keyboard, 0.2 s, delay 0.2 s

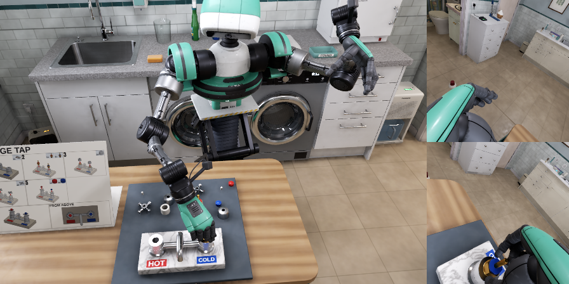R -31 812 571, 6 100 5, 59 1 -81, 20, tips 15 23 124, 16 71 126, 7 44 74, -10 40 64, -21 39 59. L 386 442 829, -50 63 -60, -84 -19 50, 96, tips 15 12 123, 21 -106 124, 4 -106 125, -13 -107 122, -28 -104 102. Base. Camera 923, -1 63 78, 100 1 0

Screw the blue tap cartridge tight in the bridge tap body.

R> r1
